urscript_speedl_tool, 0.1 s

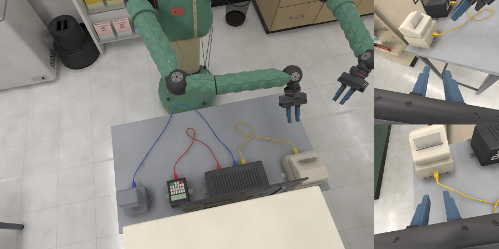R 444 1088 515, 14 69 -71, -98 0 -19, 27. L 656 1057 596, -50 61 -62, -39 48 78, 28. Base. Camera 2096, -4 91 42, 100 5 0

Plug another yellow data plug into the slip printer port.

speedl(in_tool([-0.003, 0.000, -0.041, 0.00, 0.00, 0.00]), a=5) # right
rq_move(193) # right
speedl(in_tool([0.000, 0.000, 0.000, 0.00, 0.00, 0.00]), a=5) # left
rq_move(190) # left
set_base([0.000, 0.000, 0.00])
